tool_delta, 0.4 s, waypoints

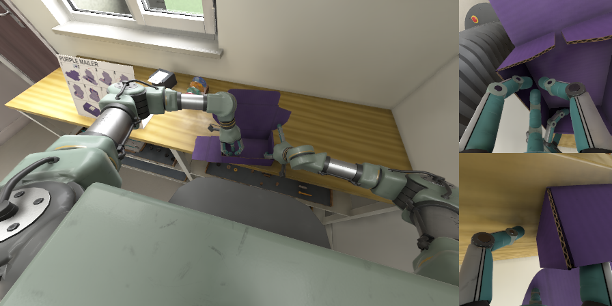R 214 624 384, -9 79 61, -81 -42 42, 104, tips 0 -28 146, 31 17 147, -100 58 124. L 17 595 360, 15 96 -22, -6 23 97, 13, tips 0 14 147, 12 -7 146, -12 -7 146. Base. Head 15 59. Camera 659, 0 86 51, 100 0 0

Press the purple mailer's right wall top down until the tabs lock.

R499505497500500500502t500496500i500500500m499500499 L499498487500500500501t500501500i501499501m500500500 B500500500 E499500
